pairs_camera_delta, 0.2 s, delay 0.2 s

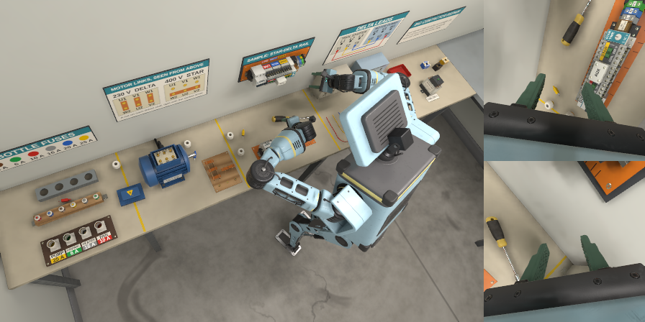R 369 -419 1675, -59 -24 77, 17 -97 -17, 53. L 219 -170 1595, -29 -20 94, 32 90 29, 61. Base. Camera 1560, 14 -39 -91

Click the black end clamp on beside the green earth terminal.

R: position x=+0 y=+0 z=+0 rotation rx=+0.0 ry=+0.1 rz=+0.0 | L: position x=-47 y=-2 z=-54 rotation rx=+7.5 ry=-5.9 rz=+1.7 | base forward=+0 left=+0 turn_left=+0.0
